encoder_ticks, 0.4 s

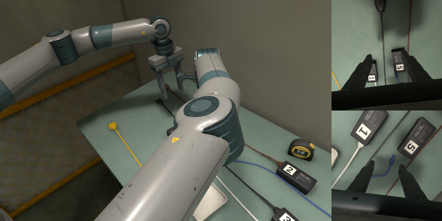R joints 92 -10 -108 40 105 -79 -65, 737 94 75, 0 0 -100, 92 39 0, 61. L joints 89 36 -86 71 -86 88 -58, 735 275 132, -1 -12 -99, 100 -4 0, 71. Torso joints 672. Camera 297 -308 663, 42 63 -65, 77 -63 -11
3091,1938,823,2508,3242,1144,1314,61,3057,2463,1065,2854,1069,3053,1391,71,672

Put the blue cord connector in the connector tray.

3068,1936,814,2513,3214,1203,1436,31,3057,2463,1065,2853,1069,3054,1390,72,672
